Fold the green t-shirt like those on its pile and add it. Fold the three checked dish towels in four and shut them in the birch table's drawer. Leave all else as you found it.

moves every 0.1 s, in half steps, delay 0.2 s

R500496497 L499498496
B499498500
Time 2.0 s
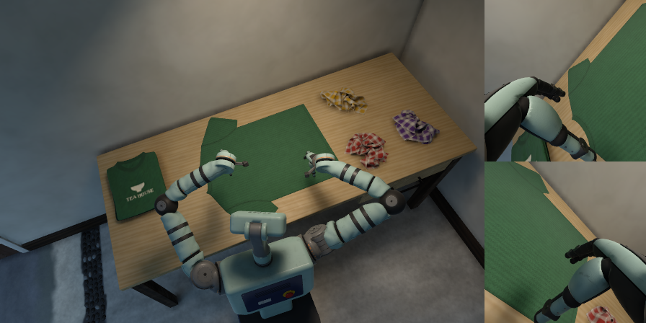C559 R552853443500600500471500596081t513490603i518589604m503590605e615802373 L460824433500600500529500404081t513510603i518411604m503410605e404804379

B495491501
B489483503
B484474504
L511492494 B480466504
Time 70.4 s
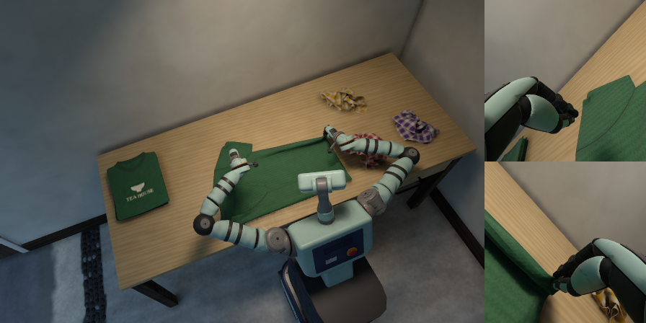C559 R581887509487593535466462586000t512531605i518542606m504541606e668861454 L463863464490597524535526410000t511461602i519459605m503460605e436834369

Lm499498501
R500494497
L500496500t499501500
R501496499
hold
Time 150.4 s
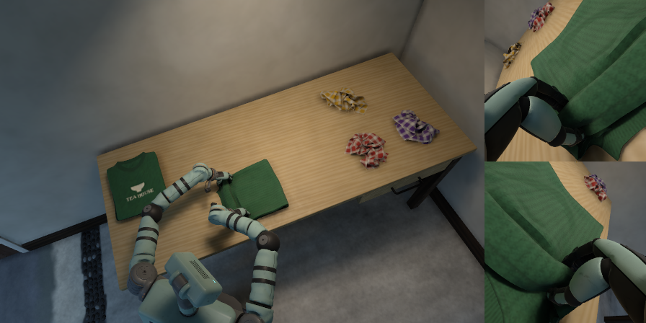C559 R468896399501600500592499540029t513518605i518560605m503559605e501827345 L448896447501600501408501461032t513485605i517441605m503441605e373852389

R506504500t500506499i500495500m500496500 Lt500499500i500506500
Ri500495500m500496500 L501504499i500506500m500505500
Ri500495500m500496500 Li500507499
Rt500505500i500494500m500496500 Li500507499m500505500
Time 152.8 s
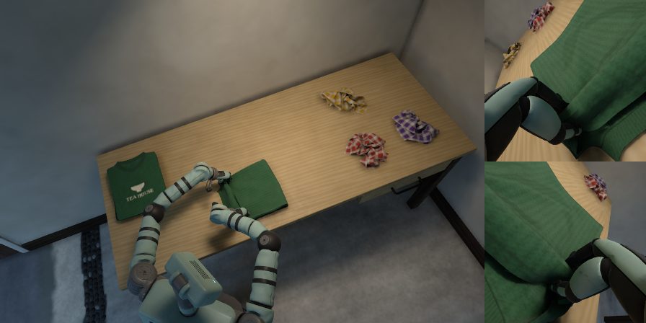C559 R469895400500600500592500540007t514527604i517547605m504546604e502827345 L449895447500600500408501461008t513479604i518459605m506458604e374851390

R501478496t503531486 L501478499t504464485
R503472497 L501472496m499511495
R503470497 L501468496i497522488
R504466496t503531485i498478489m501490495 L504464499
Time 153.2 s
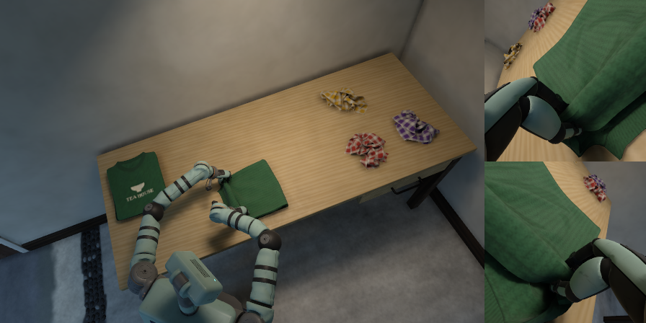C559 R469891400500600500592500540007t514527604i518547605m503546605e502824345 L449891448500600500408500461008t513479605i518459605m505459605e374850390

R507462499 L507460499t504463485
R510456501 L508456500m500511494
R511452503 L510454501
R508466500 L510466499
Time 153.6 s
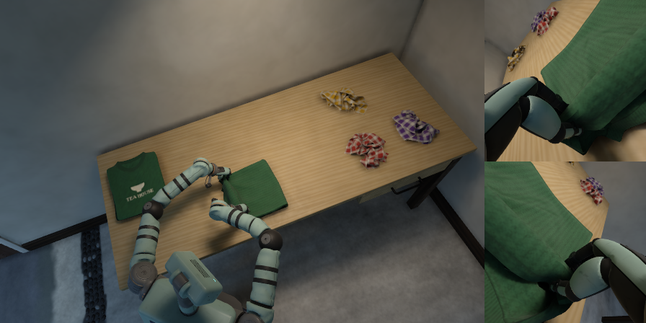C559 R471884401500600500592500540007t514527604i518547606m505546605e504819344 L450884448500600500408500461007t513479605i518459605m504459605e375846391

R503486497 L506484497t504462484m502511494
hold
Lm502511494
hold
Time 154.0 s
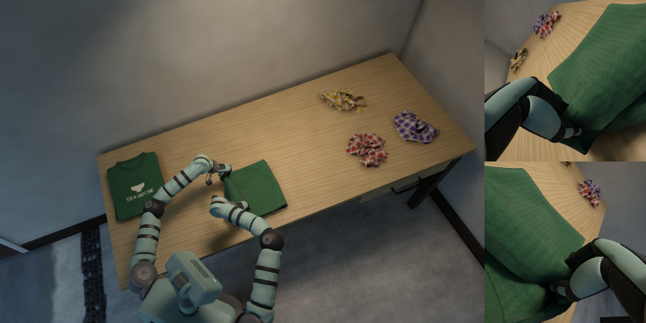C559 R472880401500600500592500540007t514527604i518547606m505546605e504816343 L452880449500600500408500461007t513479605i518459605m502460605e377843391

hold
L499498496m501512493
hold
hold
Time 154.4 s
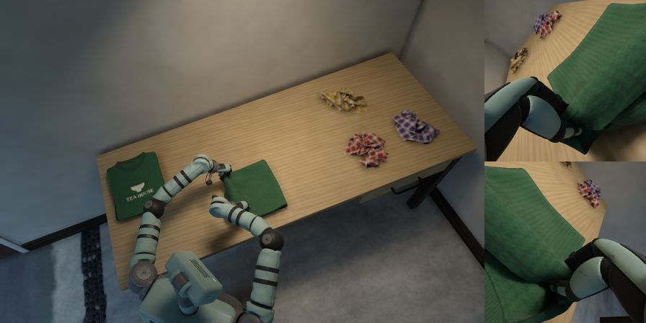C559 R472880401500600500592500540007t514527604i518547606m505546605e504816343 L452880449500600500408500461007t513479605i518459605m504459606e376843391

hold
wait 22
R504468499 L504468499
R510440501e507478493 L511438500
R514428500e508474491 L514426500
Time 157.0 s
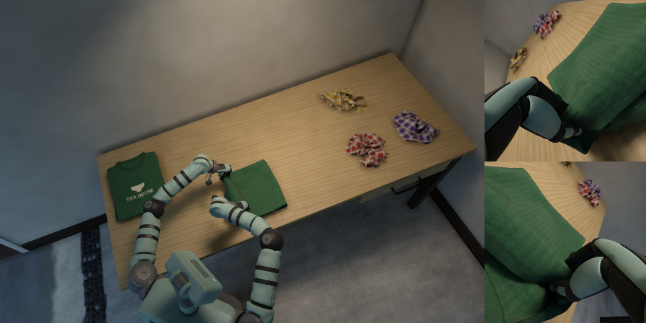C559 R472878401500600500592500540007t514527604i518547606m505546605e504815343 L452878449500600500408500461007t513479605i518459605m504459606e377842391

R513430498500502500500e503472491 L511428500
R510430499e497468492 L508430500
R507428501e500470489 L506430500
R507426499 L504426499
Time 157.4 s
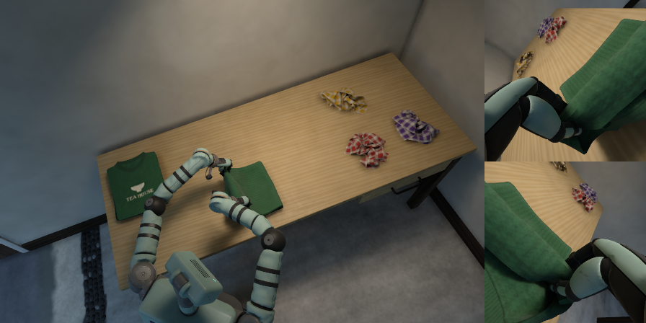C559 R474865402500600500592500539007t514527604i518547606m505546605e505807340 L454864450500600500408500461007t513479605i518459605m504459606e381834392

R508424497 L504422496500498500500
R507420496500498500500 L503418494501496501500
R506420497500496500500 L501418493
R506426497 L501426493500498500500
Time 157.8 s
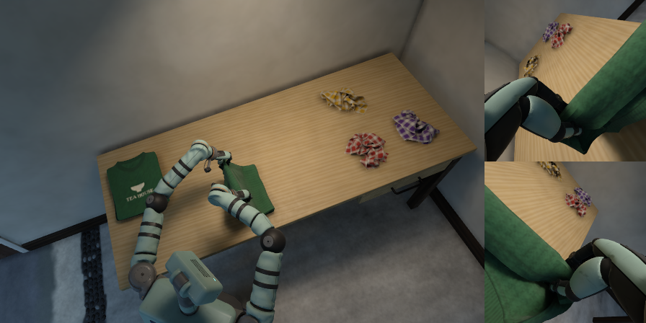C559 R476849402500600500592500540007t514527604i518547606m505546605e505798337 L455849450500600500408500460007t513479605i518459605m504459606e386825391

R507436496500496500500 L501436493500496500500
R508448497500492500500 L500448492500492500500e514464489
R510460496500488500500 L497460486500486500500
R511468491501482499500e527508496 L490466479501482501500
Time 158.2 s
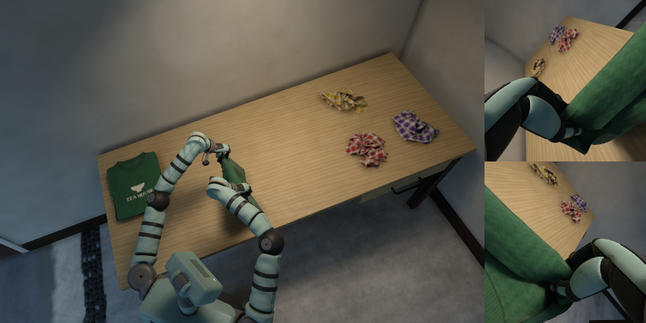C559 R477834402500600500590500543007t514527604i518547606m505546605e504793334 L455834450500600500409500458007t513479605i518459605m504459606e390816389

R513472487501478501500 L484470470501478501500
R514474486501478501500 L480474463500478500500
R515478484500478500500 L477478458499478499500
R515482484500478500500 L476480454499478499500
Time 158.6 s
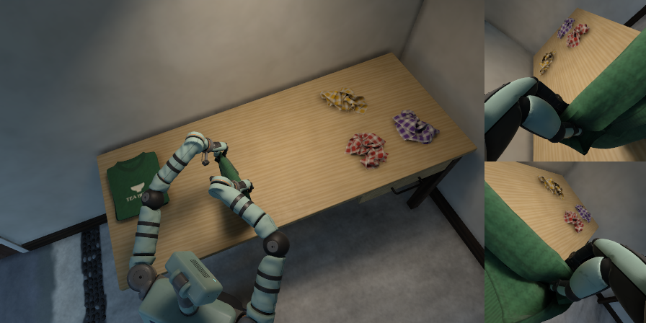C559 R479828401500600500584500555006t515527604i518547606m505546605e511793332 L453827445499600501417500445007t512479605i518459605m504459606e381813389

R518484484500478500500 L476484454500478500500
R518486484500476500500 L481486456500478500500
R517490486499476501500 L486490458500476500500
R520492489499478501500 L490492459499476501500
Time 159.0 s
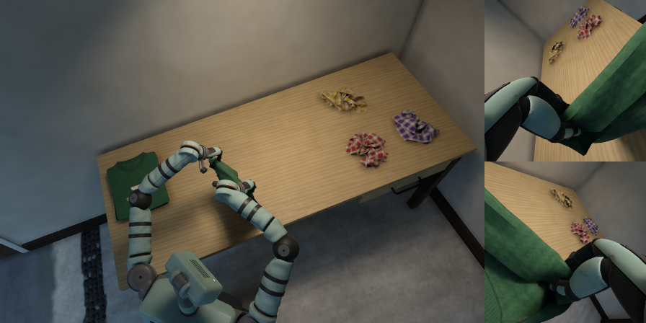C559 R483824398500600500573499568006t516527604i518547606m505546605e519794329 L447824436500600501427501431007t511479605i518460605m504459606e370810388

R518494490500478500500 L494494460497478500500
R520494491500478500500 L495494459499478499500
R520494491500478500500 L495494459500478500500
R520496491500476500500 L498492456500478500500
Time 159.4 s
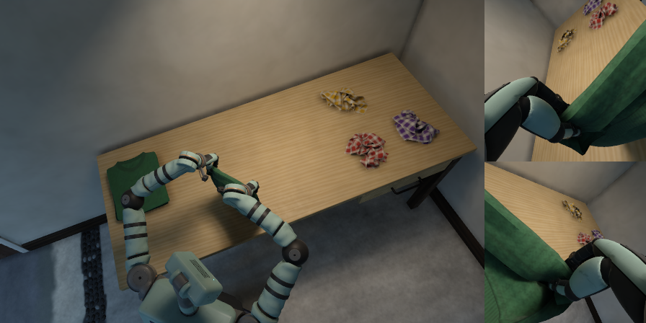C559 R487823396500600500560500580006t517527604i518547606m505545604e526798326 L446824428500600500440500420007t510479605i518460605m504459606e365806386

R523496491500478500500 L501494456499478501500
R524496493500478500500 L503496458499478501500t507462484
R521496493500478500500e521532498 L504496459500478500500
R513496496500486500500 L503496472500486500500
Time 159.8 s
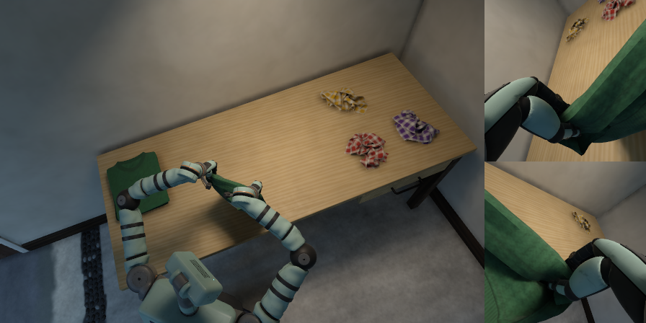C559 R492823395500600500545500589006t517527604i518547606m505545604e533803324 L445823419500600501455500411007t509479605i518460605m504458606e365801384

hold
hold
hold
hold
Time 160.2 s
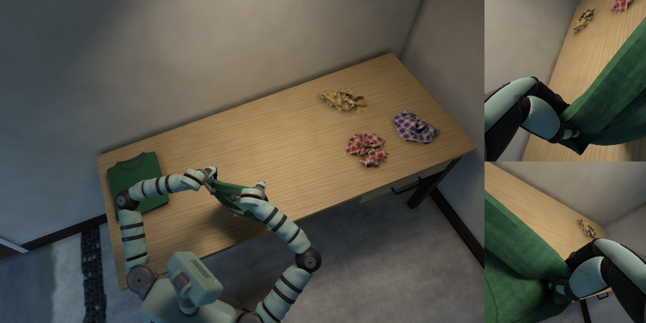C559 R494823395500600500537500593006t518528604i518547606m505545604e535806323 L446823414500600501463501407007t508479605i518460605m504458606e365800383

hold
hold
hold
R497496497
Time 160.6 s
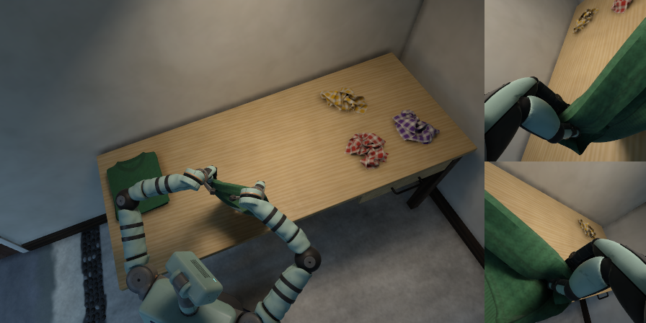C559 R494823395500600500538500593006t518528604i518547606m505545604e535806323 L446823414500600500463500407007t508479605i518460605m504458606e365800383

hold
hold
hold
hold
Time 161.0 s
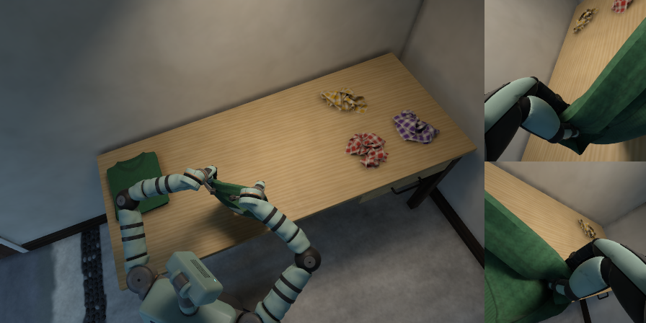C559 R494823395500600500538500593006t518528604i518547606m505545604e534806324 L446823414500600500462500407007t508479605i518460605m504458606e365800383

hold
hold
hold
hold
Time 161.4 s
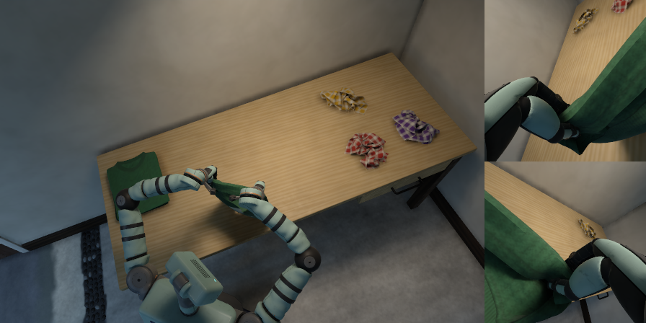C559 R494823395500600500538500593006t518528604i518547606m505545604e534806324 L446823414500600500462500407007t508479605i518460605m504458606e365800383

hold
hold
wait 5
R501488479 L500488480
R504480462 L501480465
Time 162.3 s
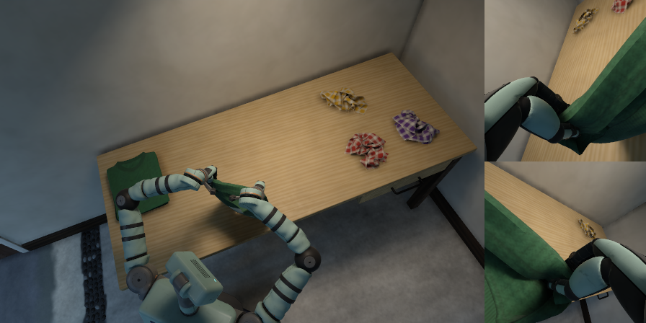C559 R494823395500600500538500593006t518528604i518547606m505545604e534806324 L446823414500600500462500407007t508479605i518460605m504458606e365800383

R505476455 L500474458
R504478456 L500476458
R504478459 L501478459
R505478460 L500478460
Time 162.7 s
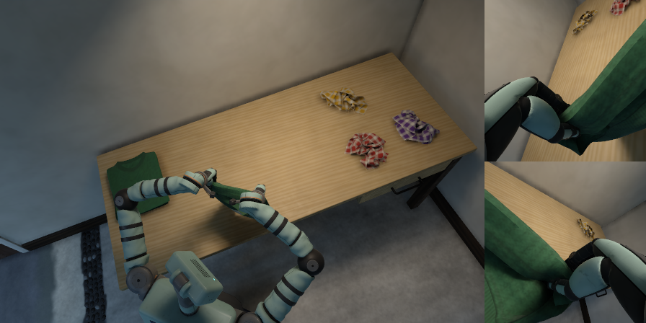C559 R494819388500600501538499593006t518528604i518547606m505545604e538802318 L446819408500600501463501407007t508479605i518460605m504458606e365796381

R505478458 L500478460
R504478459 L500478463
R503486475 L500484475
R500492492
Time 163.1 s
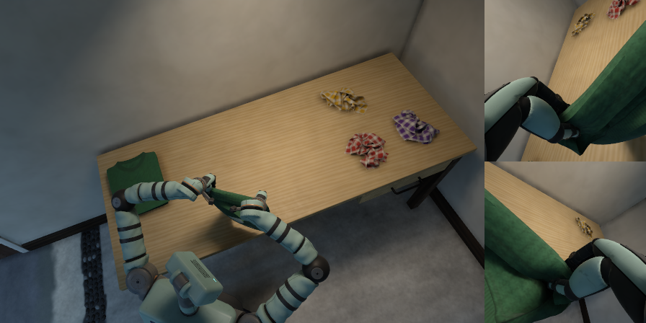C559 R496815379500600501538499593006t518528604i518547606m505545604e541798312 L446816399500600501463501407007t508479605i518460605m504458606e365791378

hold
hold
hold
hold
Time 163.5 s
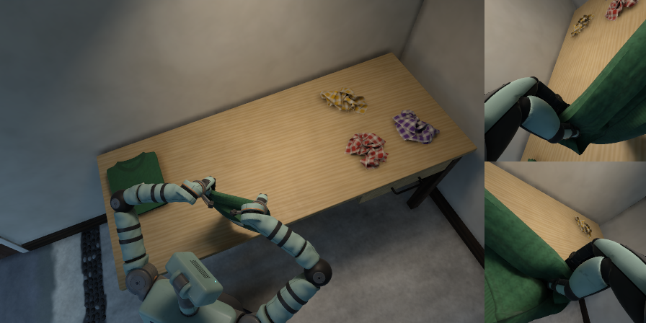C559 R496814377500600500538500593006t518528604i518547606m505545604e541798311 L446815398500600500463500407007t508479605i518460605m504458606e365791378

R500496494
L497494497
hold
hold
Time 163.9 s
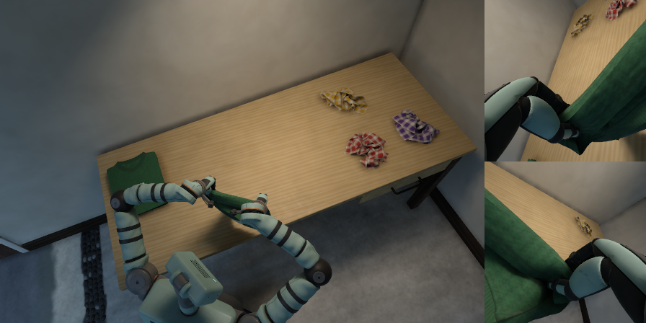C559 R496814377500600500538500593006t518528604i518547606m505545604e541797311 L446814397500600500462500407007t508479605i518460605m504458606e365791378

hold
hold
hold
hold
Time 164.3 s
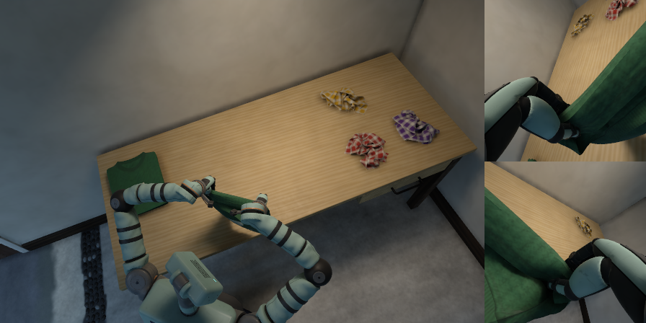C559 R496814377500600500538500593006t518528604i518547606m505545604e541798311 L446814398500600500463500407007t508479605i518460605m504458606e365791378

B500501504
B501503514
B501505525
B501507536
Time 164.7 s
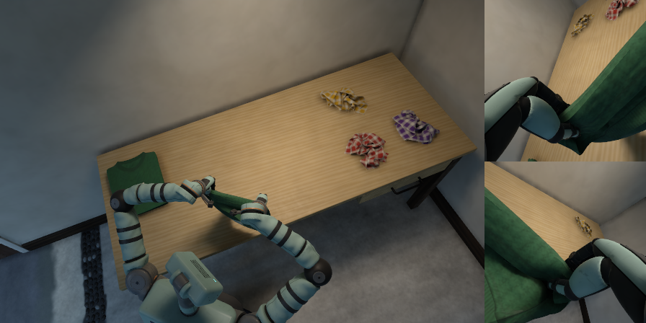C559 R495814378500600500537500593006t518528604i518547606m505545604e540798313 L445814398500600501463500407007t508479605i518460605m504458606e362791377

Rt499531485 B502510546
B502512555
B502513563
B502514569
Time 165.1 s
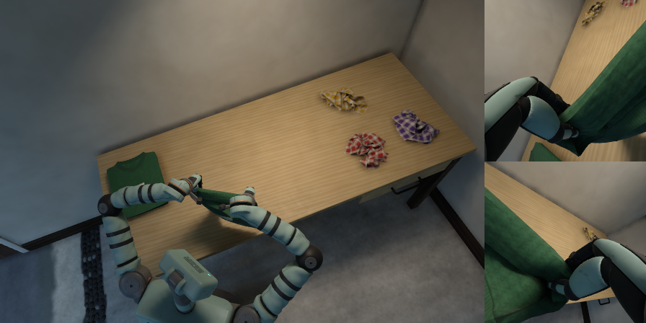C559 R478814388500600500525500597005t518528604i518547606m505545604e529797331 L426814402499600500475500403007t508479605i518460605m504458606e345791370

B503515573
B503515576
B502516578
B502516577
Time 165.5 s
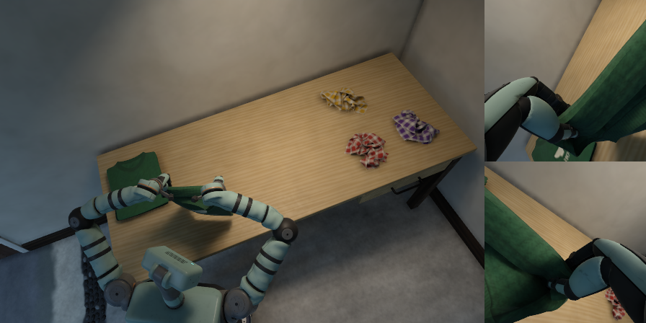C559 R446814400500600500504500600005t519528604i518547606m505544604e507797356 L392814402500600500496500400007t507479605i518461605m504458606e319791354

B503516575
Rm499492496 B502515571
B502513565
B502512558
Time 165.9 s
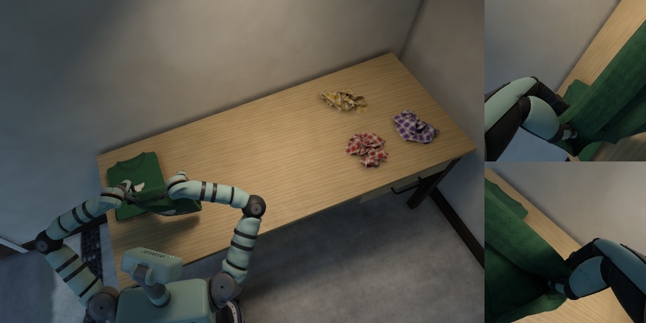C559 R408814405500600500481500598004t520528604i518547606m505544604e479797376 L355814395500600500519500402006t506478605i518461604m504458606e296791331

Li497520488 B502510550
Rt497531485 B501508540
Rm501492496 B501506529
B501504518
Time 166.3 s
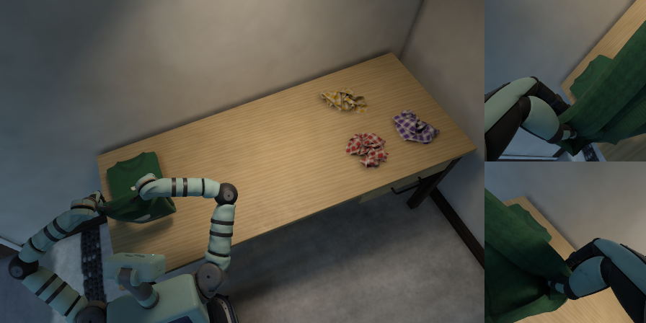C559 R381814403500600500464500593004t520529604i518547606m503543604e457797386 L330814384500600500536500407006t505478605i518461604m504458606e284791313

Ri498477489 B501501508
hold
hold
hold
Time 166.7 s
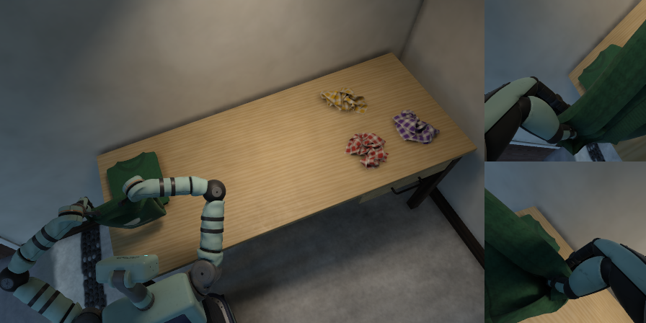C559 R373814402500600500460500592003t521529604i517547606m505543604e452798388 L324814381500600500540500408006t505478604i518462604m504458606e281791309

hold
hold
hold
hold
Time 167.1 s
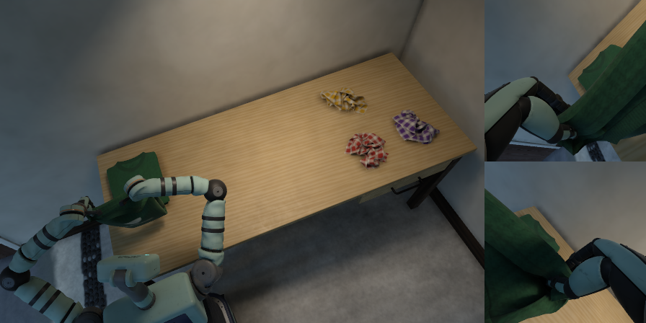C559 R374814402500600500460500592003t521529604i517547606m505543604e453798388 L324814381499600500540500408006t505478604i518462604m504458606e281791309

hold
hold
hold
hold
hold
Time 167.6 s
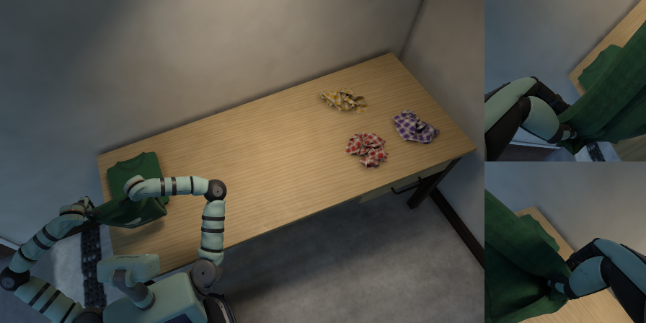C559 R374814402500600500460500592003t521529604i517547606m505543604e453798388 L324814381499600500540500408006t505478604i518462604m504458606e281791309

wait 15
R501494496 L501494496
Re494508503 Le501510507
Re493514504 Le503518508
Re490518504 L501496499e504522510
R501492499e490518504 Le504522510
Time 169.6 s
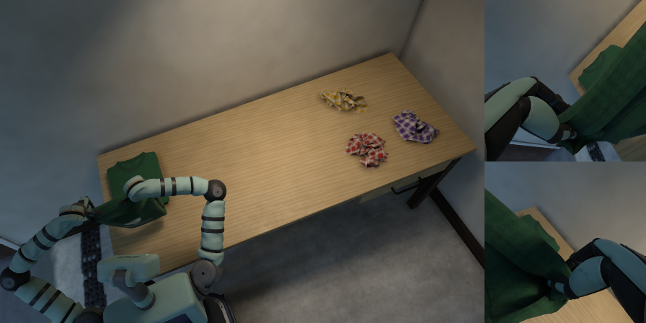C559 R374814402500600500460500592003t521529604i517547606m505543604e452799388 L324814381500600500540500408006t505478604i518462604m504458606e282792310

Re489518503 L501492496e504524510
Re489520503 Le506526511
Re486524503 Le506530514
Re484526504 Le507532516
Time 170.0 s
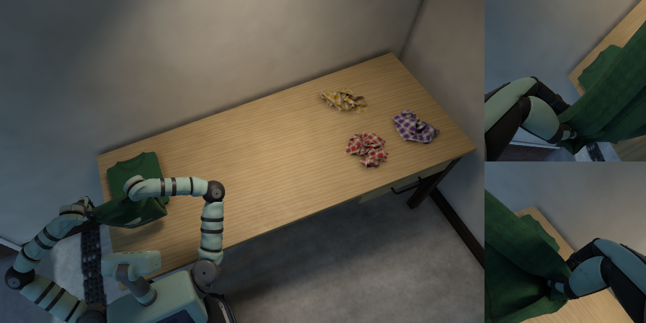C559 R374814402500600500460500592003t521529604i517547606m505543604e450802389 L324814381500600500540500408006t505478604i518462604m504458606e283797312

Re483526503 Le509532517
Re484526502 Le510530515
Re483526500 Le510530515
R501496496e483526500 L501496496e510532515
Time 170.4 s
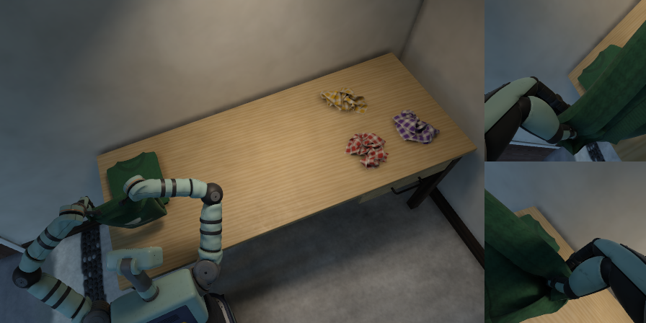C559 R374814402500600500460500592003t521529604i517547606m505543604e447807389 L324814381500600500540500408006t505478604i518462604m504458606e284803314

Re483524500 Le510528515
R501498499e484522502 Le509524514
Re487520502 L500496497e509520511
R503498497 L500498497e506518511
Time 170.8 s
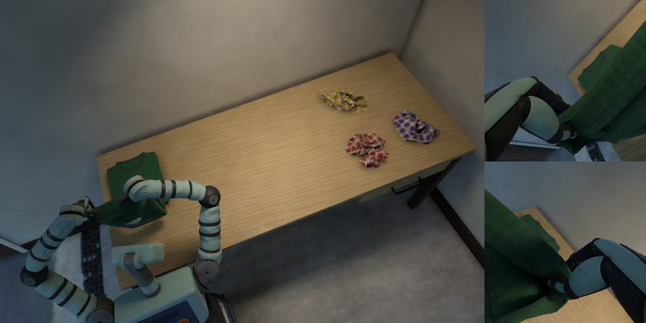C559 R373814402500600500460500592003t521529604i517547606m505543604e444812388 L324814381500600500540500408006t505478604i518462604m504458606e287809316

L501500499e501512510
R501498499 Le499506507
L500498497
hold
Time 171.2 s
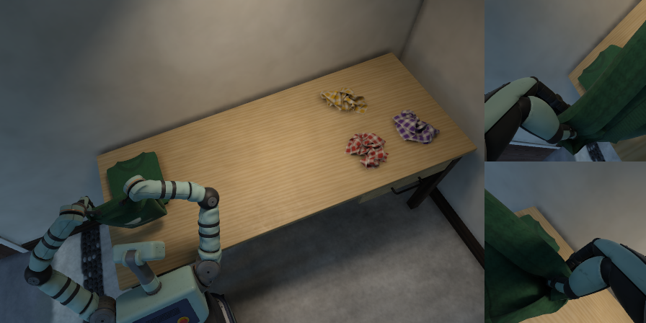C559 R374814402500600500460500592003t521529604i517547606m505543604e443813388 L324814381499600500540500408006t505478604i518462604m504458606e288811317

hold
hold
hold
hold
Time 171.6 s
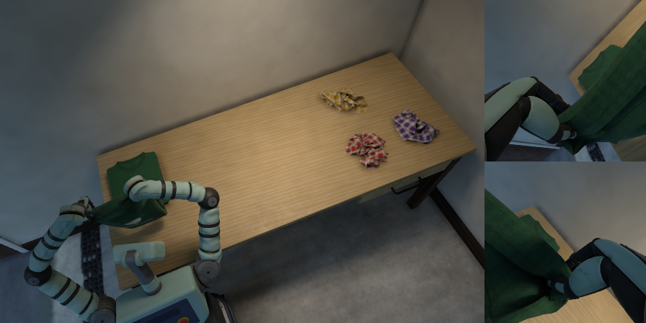C559 R374814402500600500460500592003t521529604i517547606m505543604e443813388 L324814381499600500540500408006t505478604i518462604m504458606e288811317

hold
hold
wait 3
R503514506500502500500 L501514507500502500500
R504530516 L500530520
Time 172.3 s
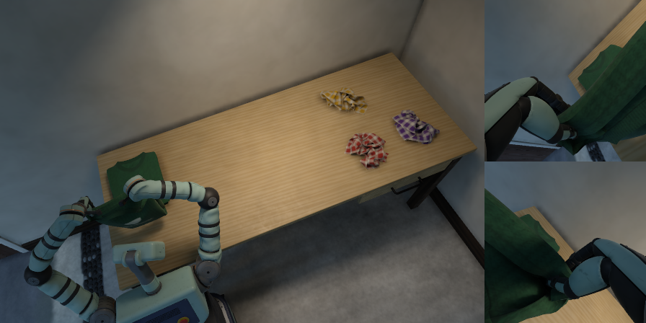C559 R374814402500600500460500592003t521529604i517547606m505543604e443813388 L324814381499600500540500408006t505478604i518462604m504458606e288811317

R504536524500504500500 L499536530500504500500
R502532527500504500500 L497534531
R497528525500504500500 L496528530499504499500
R496524527500504500500 L493524530500504497500
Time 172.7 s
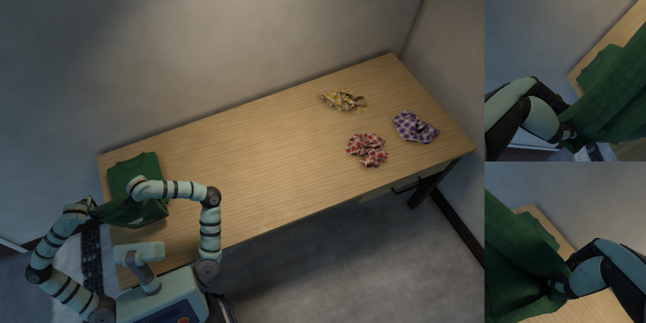C559 R374821406500600500462500593003t521529604i517547606m505543604e445818392 L324821386499600500538500408006t505478604i518462604m504458606e285815321

R492520531 L490522533
R489518537 L488520538500502500500
R486516540e475532526 L483516543
R485514544 L482514544
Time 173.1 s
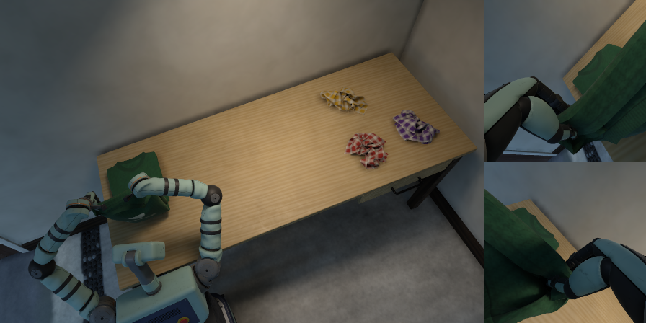C559 R372827415500600500464500593003t521529604i517547606m505543604e444823396 L322827395500600500536500407006t505478604i518462604m504458606e285820327

R482514547500502500500 L482514547
R483514545 L482514547
R483518543 L483516543
R485520541 L485520541e504536535
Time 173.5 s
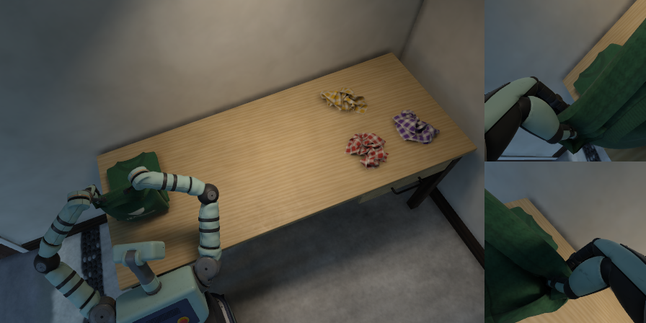C559 R368831424500600500464500593003t521529604i517547606m505543604e438828400 L318831404500600499536499407006t505478604i518462604m504458606e286824333

R486524540 L483524540e503538534
R486528540 L483528540e503534528
R486530537 L485530538e504528524
R488534535 L486534537e504532527
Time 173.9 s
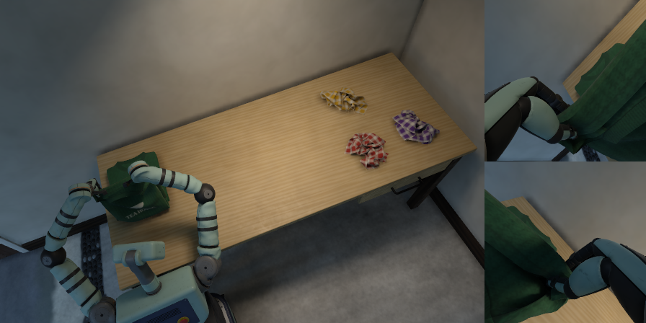C559 R365836434500600500464501593003t521529604i517547606m505543604e434834403 L314836414500600499536499407006t505478604i518462604m504458606e287830339

R488538535 L486538537e503536525
R488538535 L486540534e500534520
R486542534 L486544534
R488544533 L486546534
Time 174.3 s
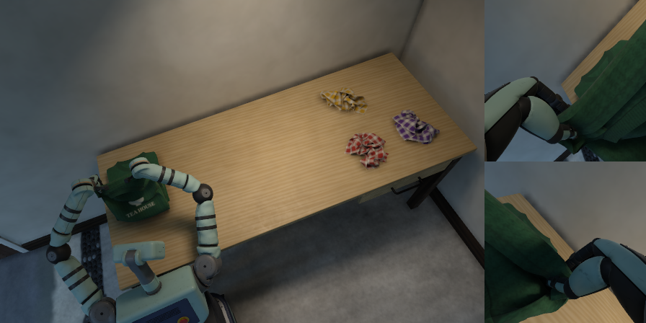C559 R362845442500600500464500593003t521529604i517547606m505543604e431841406 L311844423500600499536499407006t505478604i518462604m504458606e287836343

R488548533 L488548533
R489548531 L489546528
R494528517 L492528517
R500506503
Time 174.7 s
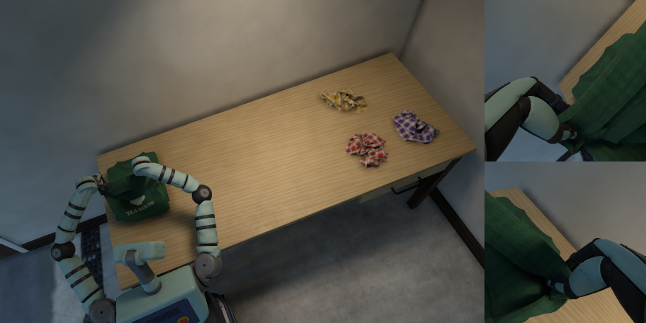C559 R358855450500600500465500593003t521529604i517547606m505543604e428848408 L308855431500600499536499407006t505478604i518462604m504458606e287842347

L501496496
hold
hold
hold
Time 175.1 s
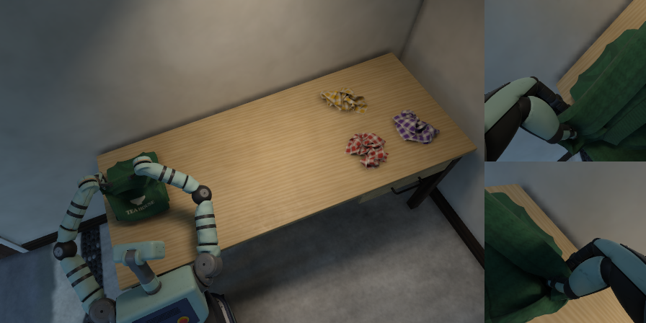C559 R358858452500600500464500593003t521529604i517547606m505543604e429849408 L307858432500600500536500407006t505478604i518462604m504458606e287843348

hold
hold
hold
hold
